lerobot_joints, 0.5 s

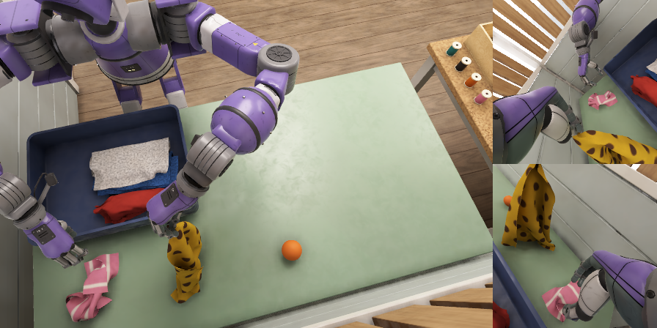R joints 130 61 -105 110 74 -51 35, 548 -203 173, 0 1 -100, 93 37 0, 42, tips 15 18 124, 21 75 125, 4 75 125, -12 76 122. L joints 127 41 -83 89 109 -57 -39, 589 65 307, 30 -8 -95, -16 98 -13, 0, tips 11 -47 121, 20 -45 123, 2 -52 126, -12 -47 121. Torso joints 407. Base. Camera 771 187 1040, -36 9 -93, 24 97 1
{"right_j1.pos": 129.8, "right_j2.pos": 60.9, "right_j3.pos": -104.9, "right_j4.pos": 110.3, "right_j5.pos": 73.6, "right_j6.pos": -51.3, "right_j7.pos": 35.2, "right_grip.pos": 44, "right_thumb_x.pos": 14.8, "right_thumb_y.pos": 18.0, "right_thumb_z.pos": 124.2, "right_index_x.pos": 21.0, "right_index_y.pos": 75.3, "right_index_z.pos": 125.3, "right_middle_x.pos": 3.9, "right_middle_y.pos": 75.3, "right_middle_z.pos": 125.5, "right_ring_x.pos": -12.4, "right_ring_y.pos": 75.6, "right_ring_z.pos": 121.6, "left_j1.pos": 127.5, "left_j2.pos": 41.1, "left_j3.pos": -83.1, "left_j4.pos": 88.7, "left_j5.pos": 108.7, "left_j6.pos": -57.3, "left_j7.pos": -38.6, "left_grip.pos": 0, "left_thumb_x.pos": 11.0, "left_thumb_y.pos": -47.2, "left_thumb_z.pos": 121.4, "left_index_x.pos": 20.1, "left_index_y.pos": -45.0, "left_index_z.pos": 123.1, "left_middle_x.pos": 1.8, "left_middle_y.pos": -51.8, "left_middle_z.pos": 126.2, "left_ring_x.pos": -12.4, "left_ring_y.pos": -47.0, "left_ring_z.pos": 121.2, "t1.pos": 406.8, "forward.pos": 0.0, "left.pos": 0.0, "turn_left.pos": 0.0}

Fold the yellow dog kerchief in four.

{"right_j1.pos": 129.8, "right_j2.pos": 60.9, "right_j3.pos": -105.0, "right_j4.pos": 110.3, "right_j5.pos": 73.4, "right_j6.pos": -51.3, "right_j7.pos": 35.3, "right_grip.pos": 44, "right_thumb_x.pos": 15.0, "right_thumb_y.pos": 18.1, "right_thumb_z.pos": 124.3, "right_index_x.pos": 20.9, "right_index_y.pos": 75.5, "right_index_z.pos": 125.0, "right_middle_x.pos": 3.9, "right_middle_y.pos": 75.3, "right_middle_z.pos": 125.5, "right_ring_x.pos": -12.9, "right_ring_y.pos": 75.9, "right_ring_z.pos": 121.5, "left_j1.pos": 131.5, "left_j2.pos": 51.6, "left_j3.pos": -80.6, "left_j4.pos": 99.5, "left_j5.pos": 103.6, "left_j6.pos": -55.5, "left_j7.pos": -31.6, "left_grip.pos": 0, "left_thumb_x.pos": 18.8, "left_thumb_y.pos": -68.6, "left_thumb_z.pos": 110.4, "left_index_x.pos": 19.4, "left_index_y.pos": -33.1, "left_index_z.pos": 116.8, "left_middle_x.pos": 4.9, "left_middle_y.pos": -41.8, "left_middle_z.pos": 120.4, "left_ring_x.pos": -12.4, "left_ring_y.pos": -47.3, "left_ring_z.pos": 121.6, "t1.pos": 407.2, "forward.pos": 0.0, "left.pos": 0.0, "turn_left.pos": 0.0}
